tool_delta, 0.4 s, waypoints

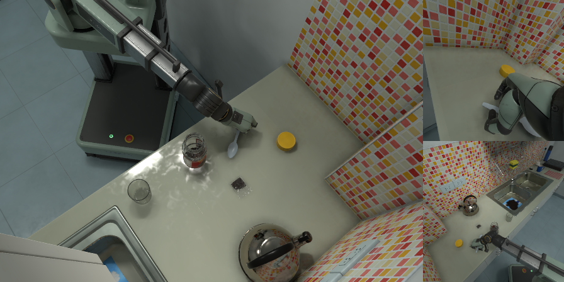R 141 1130 512, 7 98 20, 95 0 -31, 14, tips 17 26 106, 17 67 108, 6 43 74, -10 40 66. Camera 2004, 3 93 36, 100 -3 0

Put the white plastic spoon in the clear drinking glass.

R497501517500500500499t500501500i500500500m500500501r500500500
